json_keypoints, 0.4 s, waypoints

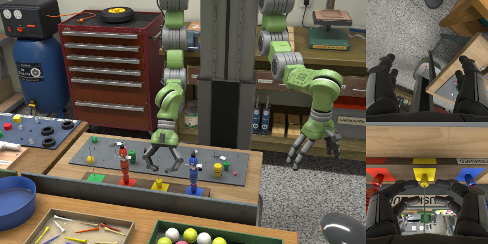R 596 -119 73, 54 2 -84, -4 100 -1, 30, tips 19 -23 130, 18 23 131, -18 22 130, -18 -22 130. L 537 366 162, 0 0 -100, 53 -85 -1, 126, tips 18 74 147, 18 -74 147, -18 -74 147, -18 74 147. Base. Camera 1589 222 871, -84 -22 -50, -24 97 -2
{"right": {"points": [531.5, -121.0, 173.8, 597.5, -143.7, 73.1, 595.4, -94.0, 72.8], "thumb": [19.0, -23.1, 130.2], "index": [18.4, 22.7, 131.1], "middle": [-18.4, 21.6, 130.1], "ring": [-18.4, -21.7, 130.1]}, "left": {"points": [537.6, 365.5, 282.2, 576.1, 304.1, 161.8, 498.4, 427.8, 162.6], "thumb": [18.4, 74.0, 146.6], "index": [18.4, -74.1, 146.5], "middle": [-18.4, -74.1, 146.5], "ring": [-18.4, 74.1, 146.5]}, "base": [0.0, 0.0, 0.000]}

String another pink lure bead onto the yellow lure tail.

{"right": {"points": [514.8, -77.8, 194.9, 551.8, -87.9, 78.5, 529.9, -43.1, 78.3], "thumb": [19.0, -22.9, 130.2], "index": [18.4, 22.9, 131.0], "middle": [-18.4, 22.2, 130.3], "ring": [-18.4, -22.3, 130.3]}, "left": {"points": [538.2, 365.3, 282.0, 576.7, 303.9, 161.6, 499.0, 427.6, 162.4]}}
